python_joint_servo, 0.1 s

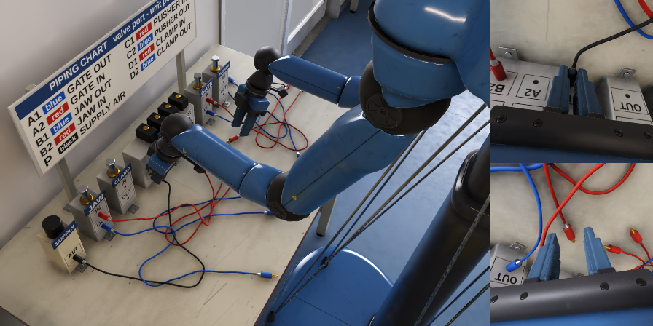R joints -1 4 88 17 -83 -61, 500 -143 48, 16 30 -94, -87 49 0, 34. L joints -11 15 75 -4 -71 12, 593 129 52, 33 0 -94, 0 100 0, 12. Torso joints 715. Base. Camera 42 733 1030, 29 -59 -76, -87 -49 4
right.servo_j([-0.015, 0.077, 1.538, 0.304, -1.445, -1.062])
right.gripper.move(0.034)
left.servo_j([-0.194, 0.260, 1.313, -0.068, -1.239, 0.205])
left.gripper.move(0.012)
torso.move(0.715)
base.move(0.000, 0.000, 0.000)

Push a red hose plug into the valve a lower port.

right.servo_j([-0.017, 0.125, 1.440, 0.320, -1.426, -1.167])
right.gripper.move(0.026)
left.servo_j([-0.191, 0.287, 1.273, -0.075, -1.204, 0.205])
left.gripper.move(0.007)
